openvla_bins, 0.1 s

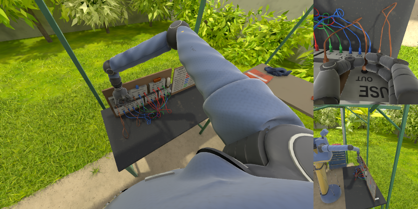R -291 -6 926, -2 64 77, -85 39 -35, 1, tips 0 -14 160, 15 8 161, -15 11 162. Base. Head -23 49. Camera 915, 0 -65 -76

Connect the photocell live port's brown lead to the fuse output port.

127 126 128 128 128 128 0 128 128 128 128 128 128 128 128 128 128 128 128 128 128
